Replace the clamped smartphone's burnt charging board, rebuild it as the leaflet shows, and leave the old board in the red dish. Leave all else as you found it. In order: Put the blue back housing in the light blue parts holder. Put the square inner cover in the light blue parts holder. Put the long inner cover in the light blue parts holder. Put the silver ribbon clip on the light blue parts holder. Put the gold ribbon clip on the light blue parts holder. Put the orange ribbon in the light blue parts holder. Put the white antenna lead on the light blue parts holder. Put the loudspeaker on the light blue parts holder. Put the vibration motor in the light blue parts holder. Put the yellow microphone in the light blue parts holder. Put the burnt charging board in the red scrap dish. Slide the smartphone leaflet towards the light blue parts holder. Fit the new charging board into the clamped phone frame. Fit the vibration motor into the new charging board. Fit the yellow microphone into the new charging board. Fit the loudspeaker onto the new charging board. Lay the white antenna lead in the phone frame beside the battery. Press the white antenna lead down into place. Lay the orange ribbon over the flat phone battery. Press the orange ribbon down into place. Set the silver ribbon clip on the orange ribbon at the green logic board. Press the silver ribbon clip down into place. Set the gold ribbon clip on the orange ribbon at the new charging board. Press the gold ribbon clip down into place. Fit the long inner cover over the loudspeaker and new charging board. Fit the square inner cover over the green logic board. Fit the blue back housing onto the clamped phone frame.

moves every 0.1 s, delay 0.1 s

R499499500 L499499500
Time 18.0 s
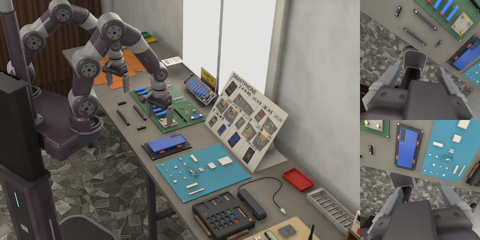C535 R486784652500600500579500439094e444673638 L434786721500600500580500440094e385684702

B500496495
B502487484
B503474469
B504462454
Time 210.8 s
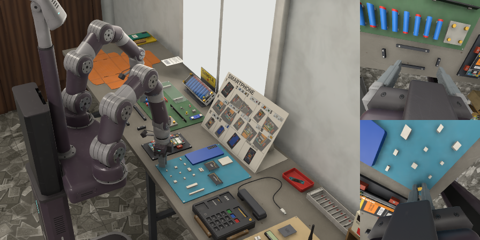C535 R488838644501600500473500404012e472716623 L456809739500600500546500411094e424705698

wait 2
R500497499
R500494499
R500486499
R499478502500497500500
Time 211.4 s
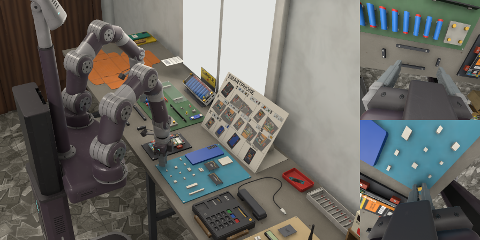C535 R489836644501600500473500404012e472715623 L456809739500600500546500411094e424705698

R495478513500485501500
R490484525500473501500
R489491533500466500500
R488497535500464500500
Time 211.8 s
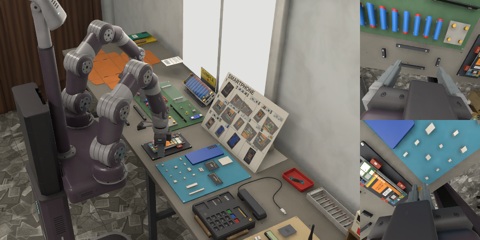C535 R485828654500600500509500400012e466711623 L456809739500600500546500411094e424705698

R488502533501468500500
R490505529501474500500
R493507519501484501500
R496507510
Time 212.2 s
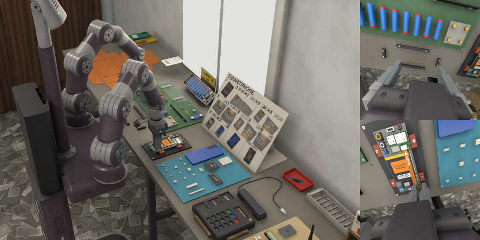C535 R481830667500600500546500411012e464716631 L456809740500600500546500411094e424705698

R498504504
R499501500
R500500498500500499500
hold
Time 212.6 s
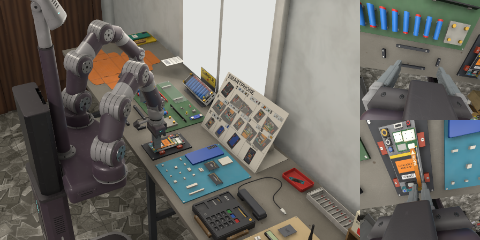C535 R481831668500600500547500412012e464717632 L456809739500600500546500411094e424705698

hold
R499499499
hold
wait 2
R500504499
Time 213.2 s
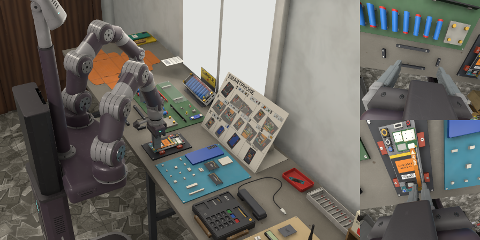C535 R481831668501600500547500412012e464717632 L456809739500600500546500411094e424705698

R500508500
R499507500
R499504499
R499502498
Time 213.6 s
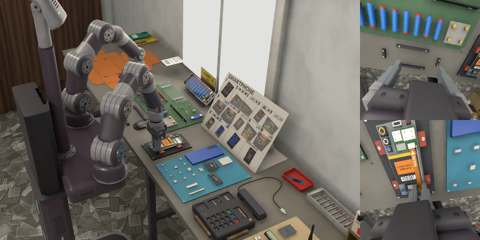C535 R481834668500600500547500412012e464719633 L456809739500600500546500411094e424705698

R500501499
hold
hold
R500501499500500500510
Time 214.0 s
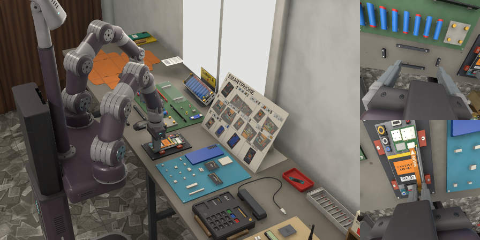C535 R481834668500600500547500412012e465719633 L456809739500600500546500411094e424705698

R500501499500500500507
hold
hold
R499499498
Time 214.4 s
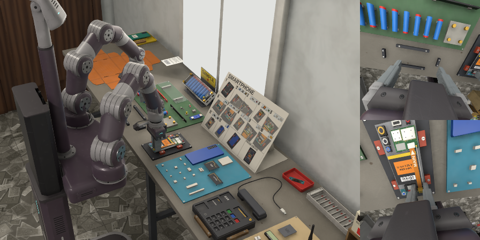C535 R481834668500600500547500412019e465719633 L456809739500600500546500411094e424705698

R499496498
R500494497
R502496495
R503498492
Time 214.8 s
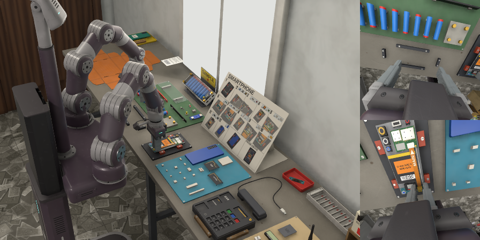C535 R481833668500600500547500412019e464718633 L456809739500600500546500411094e424705698

R503499491
R502500494
R501501497
R500502498
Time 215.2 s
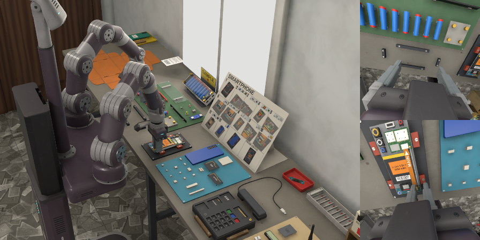C535 R482833665500600500547500412019e465717631 L456809739500600500546500411094e424705698

R500502499
R500502499
hold
hold
R499505498
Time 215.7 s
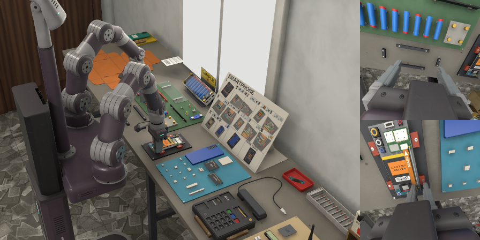C535 R482834665500600500547500412019e466718632 L456809739500600500546500411094e424705698

R499508498
R499511499
R499514499
hold
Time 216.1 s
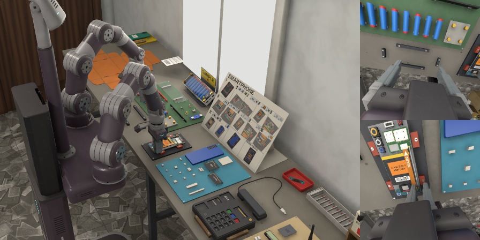C535 R482834665501600501547501412018e466718632 L456809739500600500546500411094e424705699

hold
hold
hold
R500504498
R500496498
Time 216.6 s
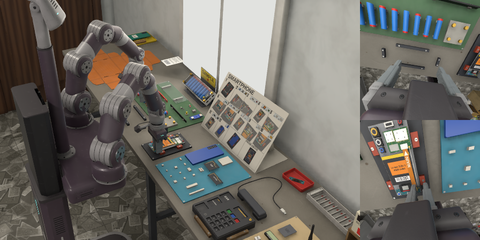C535 R482834665500600501547501412018e466718632 L456809739500600500546500411094e424705699

R499495499
R499496499
hold
hold
